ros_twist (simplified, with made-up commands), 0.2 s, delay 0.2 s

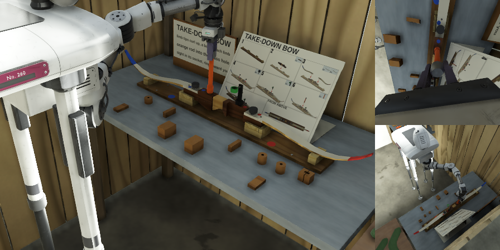R 862 55 1053, 0 -1 -100, 93 36 0, 29. Base. Camera -316 -922 1682, 62 58 -53, 69 -73 1

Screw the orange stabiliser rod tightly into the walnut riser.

twist: {linear: {x: 0.003, y: -0.004, z: -0.001}, angular: {x: 0.03, y: 0.00, z: -2.06}}
gripper: {position: 0.001}
cmd_vel: {linear: {x: 0.000, y: 0.000}, angular: {z: 0.00}}
